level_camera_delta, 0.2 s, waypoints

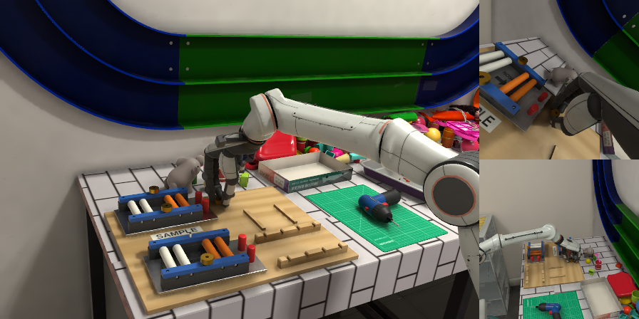R -16 505 1018, -1 100 2, -58 -2 82, 16, tips 21 44 177, 34 81 179, 9 83 179, -14 57 94, -31 56 84. Camera 539, 2 37 93, 100 -7 0

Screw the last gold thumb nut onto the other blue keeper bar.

R500502500499499499485t502515496i498495498m500495497r500500495l501501495
